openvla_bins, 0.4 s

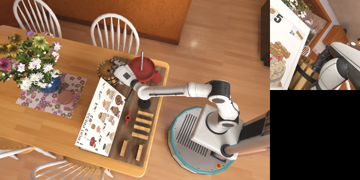R -150 -109 1312, -49 -14 86, -53 -74 -42, 29, tips 16 13 180, 29 62 165, 6 65 164, -18 150 173, -40 147 146. Base. Camera 2086, 0 -40 -92

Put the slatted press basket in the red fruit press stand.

139 99 70 128 128 128 26 128 128 128 128 128 128 128 128 128 128 128 128 128 128 128 128 128 128
